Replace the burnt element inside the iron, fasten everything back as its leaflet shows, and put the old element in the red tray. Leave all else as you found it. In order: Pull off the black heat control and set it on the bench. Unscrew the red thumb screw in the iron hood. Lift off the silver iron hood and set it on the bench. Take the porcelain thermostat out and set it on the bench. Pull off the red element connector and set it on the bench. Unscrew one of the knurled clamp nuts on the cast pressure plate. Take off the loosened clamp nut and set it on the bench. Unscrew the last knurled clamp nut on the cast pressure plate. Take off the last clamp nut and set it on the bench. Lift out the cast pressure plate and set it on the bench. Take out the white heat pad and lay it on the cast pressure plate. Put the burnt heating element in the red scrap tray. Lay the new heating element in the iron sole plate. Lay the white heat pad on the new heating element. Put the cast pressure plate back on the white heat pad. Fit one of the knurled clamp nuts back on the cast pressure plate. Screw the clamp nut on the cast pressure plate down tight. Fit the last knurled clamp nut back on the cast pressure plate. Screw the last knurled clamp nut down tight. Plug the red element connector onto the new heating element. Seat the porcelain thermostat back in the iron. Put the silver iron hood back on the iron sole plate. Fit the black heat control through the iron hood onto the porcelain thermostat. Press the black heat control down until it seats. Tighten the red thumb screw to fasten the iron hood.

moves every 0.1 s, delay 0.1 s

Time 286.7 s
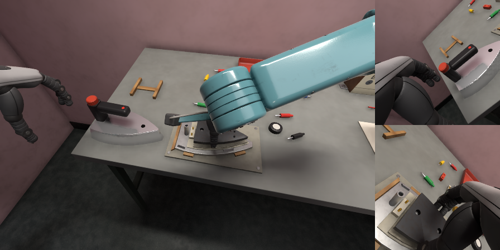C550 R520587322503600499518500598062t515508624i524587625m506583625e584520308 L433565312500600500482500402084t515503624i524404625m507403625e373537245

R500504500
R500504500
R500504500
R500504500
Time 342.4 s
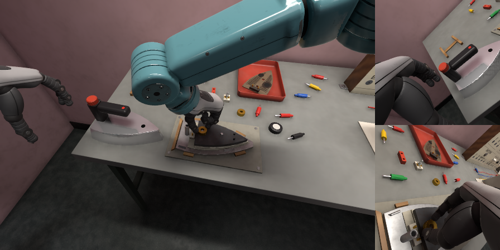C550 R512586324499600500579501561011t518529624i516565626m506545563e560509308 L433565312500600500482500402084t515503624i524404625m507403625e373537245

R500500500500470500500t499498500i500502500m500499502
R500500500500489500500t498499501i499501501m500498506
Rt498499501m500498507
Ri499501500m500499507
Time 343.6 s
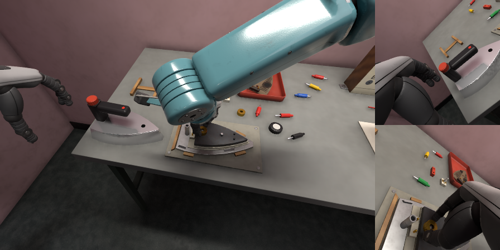C550 R512586324500600500554500584009t515529624i516563626m506544574e564508307 L433564312500600500482500402084t515503624i524404625m507403625e373537245

R501501499500509500500m500500497
R501501499499512500500t502519494m500500497
R501502499499513500500m500500497
R501503499500513500500t502514496i502486496m500500497e490501500
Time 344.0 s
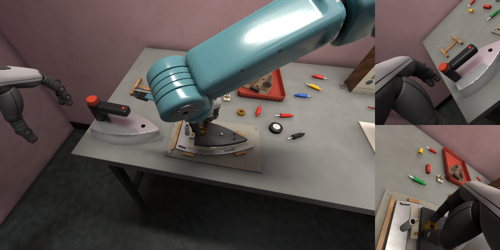C550 R512586324500600501565500576002t515534623i516558624m507544570e562509308 L433564312500600500482500402084t515503624i524404625m507403625e373537245

R501504498499513499500t501509498i501490497m500500497
R501504498499513499500t502510497i501490496m500500497
R501505498499513500500t502511496i501489495m500500497
R501505497499510500500t503512496i501488495m500500497
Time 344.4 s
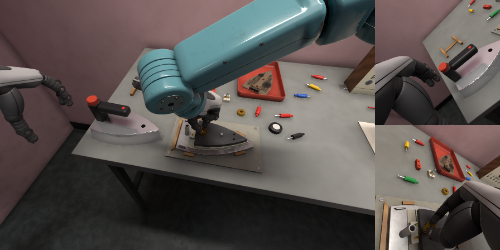C550 R512585324500600501578499563000t513535623i517556624m507544566e558509308 L433565312500600500482500402084t515503624i524404625m507403625e373537245

Rt504513495i502488495
Rt504513496m500501498
hold
hold
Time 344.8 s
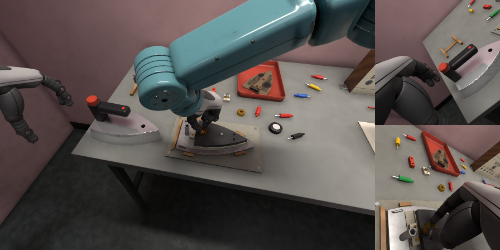C550 R512586324500600501581500558000t513535623i518556624m507545563e558510308 L433565312500600500482500402084t515503624i524404625m507403625e373537245

R500505498499502500500
R500505498499505500500
R500505498499508500500
R500505498499512500500
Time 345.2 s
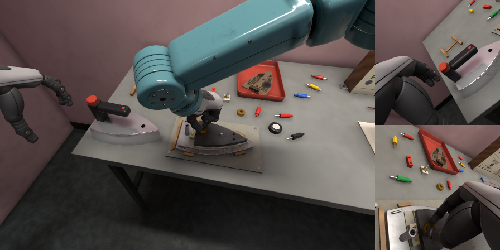C550 R512586324500600501585499553000t512535623i518556624m507545563e557510308 L433565312500600500482500402084t515503624i524404625m507403625e373537245

R500505498499518500500
R500505497499522500500
R499505497499516500500
R499505497498509500500
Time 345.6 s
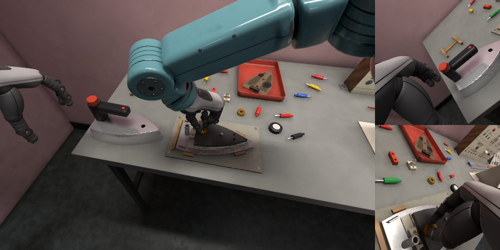C550 R512586325500600501595499530000t509536622i518556624m507545563e554513308 L433565312500600500482500402084t515503624i524404625m507403625e373537245

R500500500500499500500
hold
hold
hold
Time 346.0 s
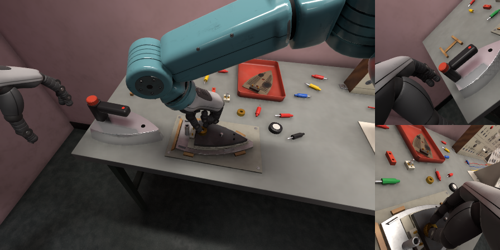C550 R512585325500600502595499531000t509536623i518556624m507545563e554512308 L433565312500600500482500402084t515503624i524404625m507403625e373537245

hold
R500503497499501500500
R499505496498503500500
R499505496498505500500
R499505496498507500500
R499505496499509500500e496502500
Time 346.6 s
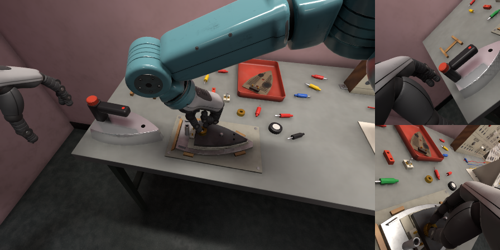C550 R512586325500600501596499527000t509536622i518556624m507545563e553513308 L433565312500600500482500402084t515503624i524404625m507403625e373537245

R499505496499509501500e495499499
hold
hold
hold
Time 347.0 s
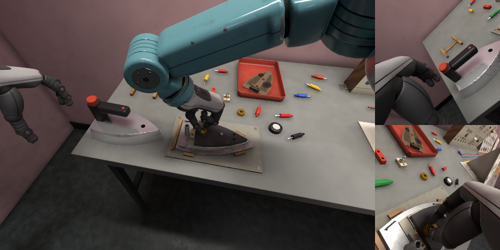C550 R512586325500600501598500518000t509536622i518556624m507545563e552512308 L433565312500600500482500402084t515503624i524404625m507403625e373537245

R500500500500500500500
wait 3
R500500500500500500500
hold
hold
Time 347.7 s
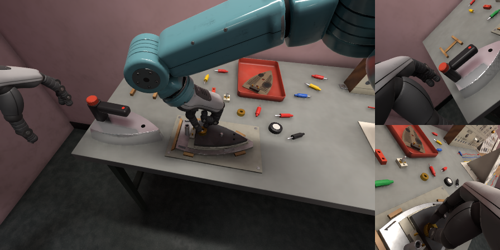C550 R512585325500600501598500519000t509536622i518556624m507545563e553512308 L433565312500600500482500402084t515503624i524404625m507403625e373537245

hold
R499503498499501500500
R499505496t507505498i500496498m500499502
R499505496498501500500t506494501i498507501m500498507
R499504496498500500500t506487502i498514502m500500508
R499499497499493500500t505486502i497515502m500500506
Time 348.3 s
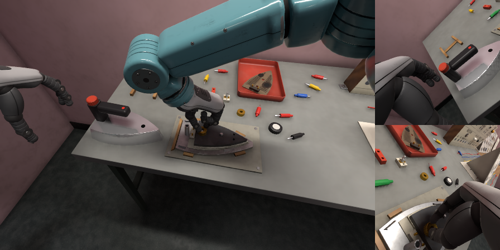C550 R512586324500600500598500518000t512536622i517558624m507543567e552512308 L433565312500600500482500402084t515503624i524404625m507403625e373537245

R499492499500483500500t504483503i498513501m499500505
R501483502500470500500i499504500
R504477504500460500500t500498500
R511479507500455500500t499502500i500498500m500500501e538478492
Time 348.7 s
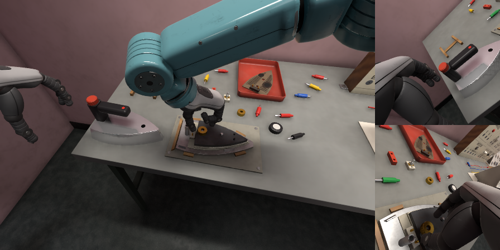C550 R513581324500600500588500548023t516520625i515573625m506543574e559507307 L433565312500600500482500402084t515503624i524404625m507403625e373537245

R517487512500453500500e550483491
R525497519500452500500
R531505523500451500500
R535511526500451500500e578517481
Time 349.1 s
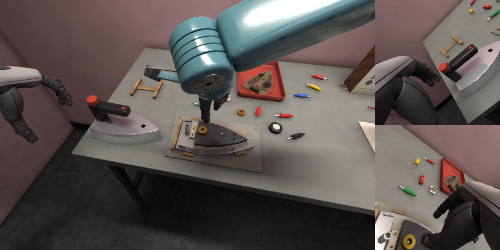C550 R521577331500600500536500593020t515522625i515571625m506543574e584505303 L433565312500600500482500402084t515503624i524404625m507403625e373537245

R536513527500452500500e574521474
R534513525500456500500e562524473
R533512524500459501500e546517473
R529510522500464501500e533516479
